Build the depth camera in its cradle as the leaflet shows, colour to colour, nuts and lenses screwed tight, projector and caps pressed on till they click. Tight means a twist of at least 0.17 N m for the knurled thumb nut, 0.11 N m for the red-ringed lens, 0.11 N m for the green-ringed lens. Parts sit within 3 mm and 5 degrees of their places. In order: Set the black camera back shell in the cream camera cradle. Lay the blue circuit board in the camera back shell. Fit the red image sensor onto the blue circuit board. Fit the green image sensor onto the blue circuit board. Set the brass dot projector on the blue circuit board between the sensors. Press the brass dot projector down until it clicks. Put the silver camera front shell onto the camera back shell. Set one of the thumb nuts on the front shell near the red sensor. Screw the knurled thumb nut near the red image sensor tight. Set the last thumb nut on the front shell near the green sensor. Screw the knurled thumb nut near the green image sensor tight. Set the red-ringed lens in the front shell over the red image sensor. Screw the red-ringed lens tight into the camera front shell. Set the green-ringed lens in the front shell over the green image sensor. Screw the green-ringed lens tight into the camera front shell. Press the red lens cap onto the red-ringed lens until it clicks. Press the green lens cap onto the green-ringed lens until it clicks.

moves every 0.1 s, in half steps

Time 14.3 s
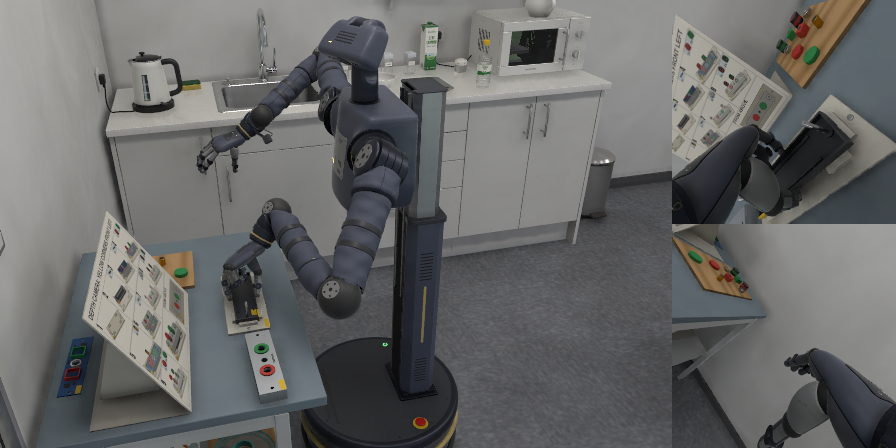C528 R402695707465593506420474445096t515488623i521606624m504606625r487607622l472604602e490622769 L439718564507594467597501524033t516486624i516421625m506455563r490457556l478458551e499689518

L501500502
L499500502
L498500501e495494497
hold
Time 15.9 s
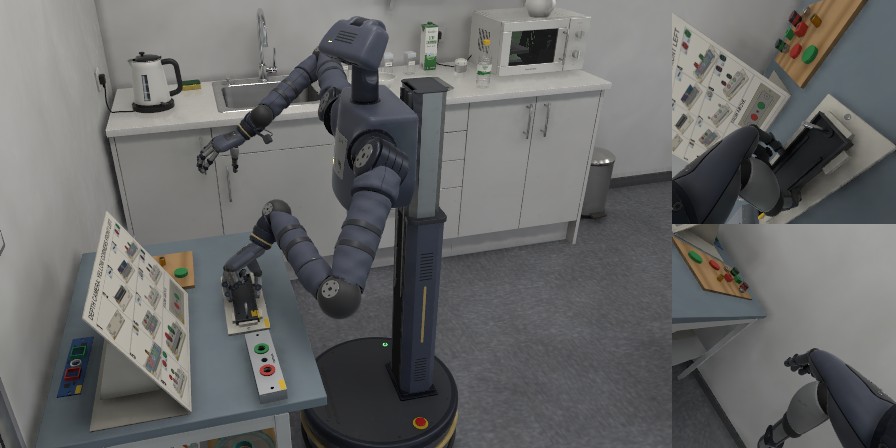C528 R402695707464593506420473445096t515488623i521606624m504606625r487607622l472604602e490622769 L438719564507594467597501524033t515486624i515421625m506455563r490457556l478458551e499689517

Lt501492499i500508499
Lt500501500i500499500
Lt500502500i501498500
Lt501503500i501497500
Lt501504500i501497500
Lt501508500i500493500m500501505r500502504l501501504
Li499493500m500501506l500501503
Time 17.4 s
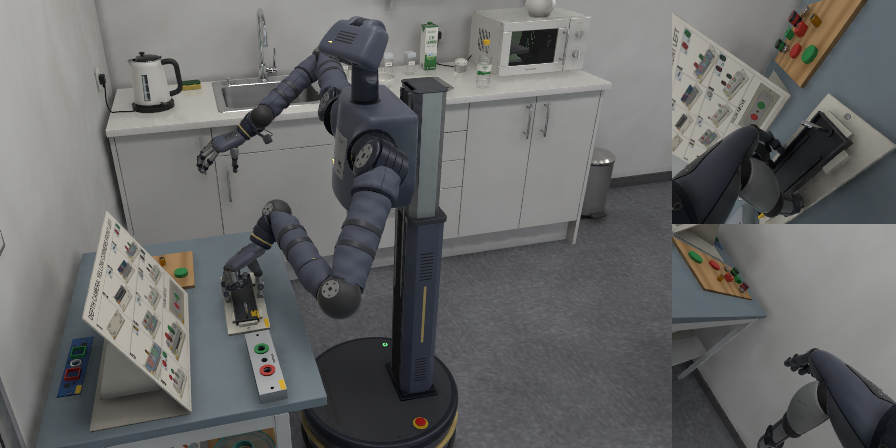C528 R402695707465593506420474445096t515488623i521606624m504606625r487607622l472604602e490622769 L439719564507594467597501524037t515489625i515418626m506457573r490460565l479461558e499689517

L500472500t501482499i501515499
L500466500t499506500i500494500m500500502r500500502l500500502
L500468500t499508500i500492500r500500502l500500502
L500480500t499509500i500492500
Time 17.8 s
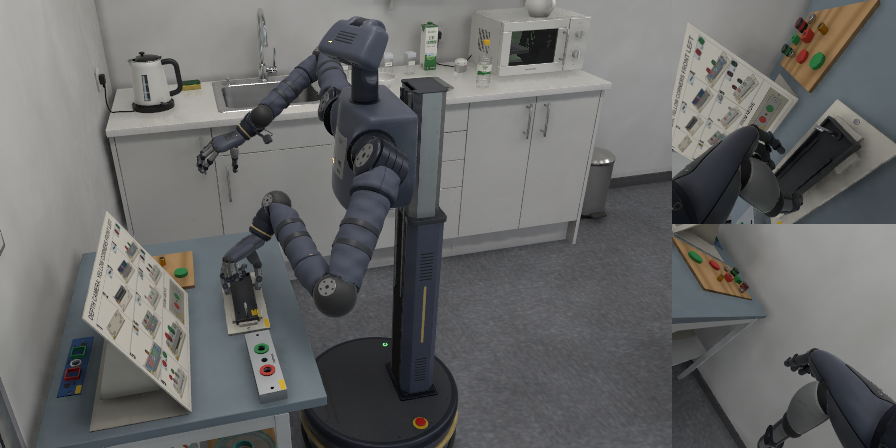C528 R402695707465593506420474445096t515488623i521606624m504606625r487607622l472604602e490622769 L439713564507594467597501524042t515492624i515414626m506457574r490460565l479461559e497688517

Lt500504500i500497500r500500501l500500501
Lt501500500i500501500
Lt500498500
hold
R500490500e500492500 L500492500e499490498
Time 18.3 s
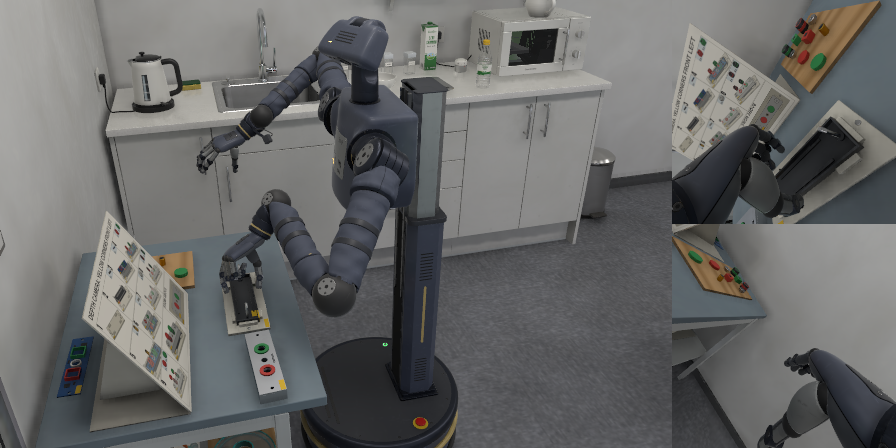C528 R402695707465593506420474445096t515488623i521606624m504606625r487607622l472604602e490622769 L439712564507594467597501524043t515493624i515414625m506457575r490460566l479461560e496688517

R500476500e500476500 L500476500e499474498
R500460500e500460500 L500460500e500462500
R502450499e502452499 L502450499e498456501
R502448499e502450499 L502448499e496456501
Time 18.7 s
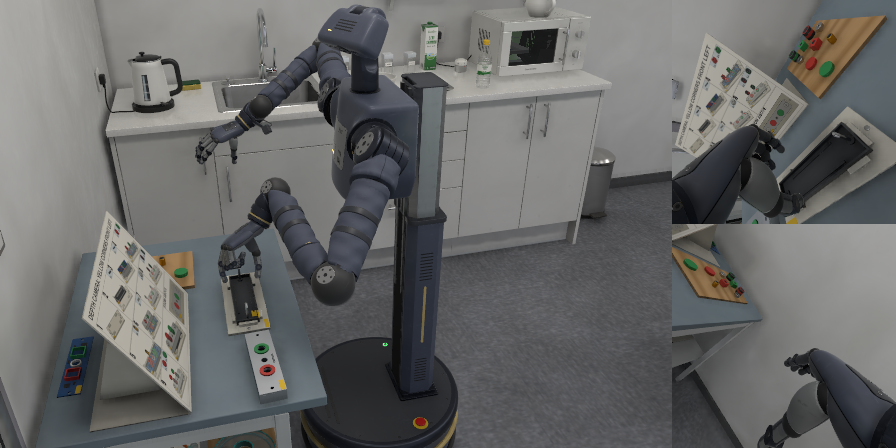C528 R402685707465593506420473445096t515488623i521606624m504606625r487607622l472604602e490614768 L439703564507594467597501524043t515493624i515414625m506457575r490460566l479461560e496680517

R500454500e502454499 L500454500e498456501
R498458501e500458500 L498458501e498456501
R498458501e500458500 L500458500e500458500
R500460500e500460500 L500460500e502460499
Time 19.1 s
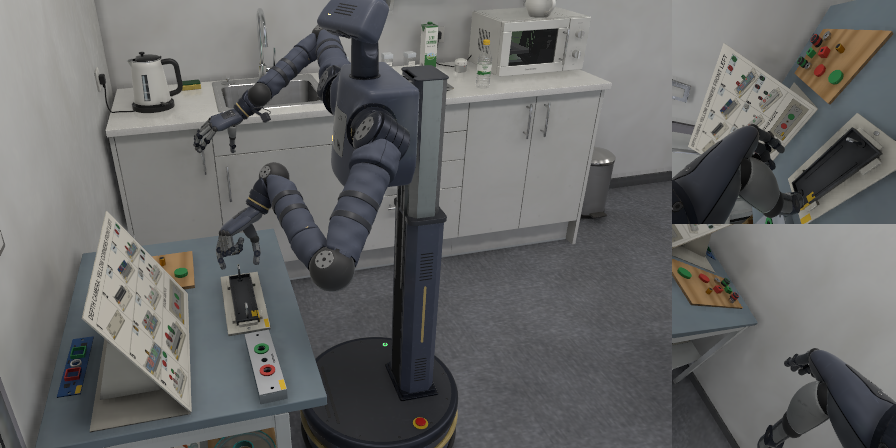C528 R402676707465593506420474445096t515488623i521606624m504606625r487607622l472604602e490604768 L439694564507594467597501524043t515493624i515414625m506457575r490460566l479461560e496671517

R502472499e497470503 L500472500e506462500
Re496486501 Le506478498
hold
hold
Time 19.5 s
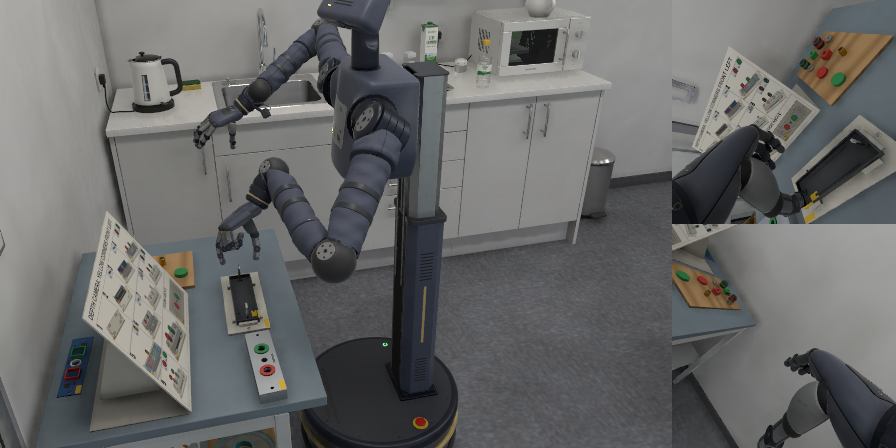C528 R402674707465593506420474446096t515488623i521606624m504606625r487607622l472604602e489601769 L439691564507594467597501524043t515493624i515414625m506457575r490460566l479461560e497666517

hold
R500498500
hold
Ri499500500m500491500r500498500
